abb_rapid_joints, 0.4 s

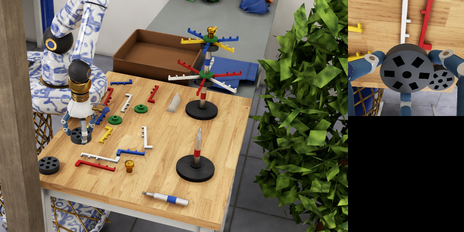R joints 4 30 -53 136 44 34 22, 256 -245 104, -1 0 -100, -42 -91 0, 69, tips 0 -41 147, 38 22 147, -38 21 148. Torso joints 587. Base. Camera 878 -1547 1132, -18 82 -55, 96 26 7
MoveAbsJ [3.9,29.9,-53.2,135.6,44.3,34.2,22.3], vmax, fine, tool0;
g_MoveTo 69.1;
Set_thumb [0.0,-41.3,146.9];
Set_index [37.5,21.7,147.3];
Set_middle [-37.5,21.1,147.8];
Set_torso [587.3];
Set_base [0.0,0.0,0.0];

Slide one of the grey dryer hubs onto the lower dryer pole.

MoveAbsJ [3.9,29.8,-53.3,135.7,44.2,34.2,22.3], vmax, fine, tool0;
g_MoveTo 54.6;
Set_thumb [0.0,-35.6,146.0];
Set_index [31.0,17.9,146.6];
Set_middle [-30.0,17.3,146.8];
Set_base [24.2,0.0,0.0];
